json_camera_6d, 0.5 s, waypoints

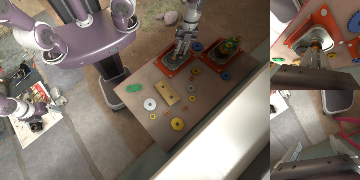R -436 127 622, 8 33 94, 91 -42 7, 94. L 249 -210 658, 1 67 75, 98 13 -13, 25. Base. Camera 1453, -8 -33 -94
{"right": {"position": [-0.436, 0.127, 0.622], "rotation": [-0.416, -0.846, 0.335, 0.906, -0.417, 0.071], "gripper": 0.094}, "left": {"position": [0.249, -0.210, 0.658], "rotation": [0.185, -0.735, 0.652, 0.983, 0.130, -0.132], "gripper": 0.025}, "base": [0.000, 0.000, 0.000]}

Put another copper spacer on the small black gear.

{"right": {"position": [-0.436, 0.127, 0.621], "rotation": [-0.415, -0.846, 0.334, 0.906, -0.417, 0.070], "gripper": 0.094}, "left": {"position": [0.249, -0.210, 0.659], "rotation": [0.180, -0.738, 0.651, 0.984, 0.125, -0.130], "gripper": 0.060}, "base": [0.000, 0.000, -0.001]}
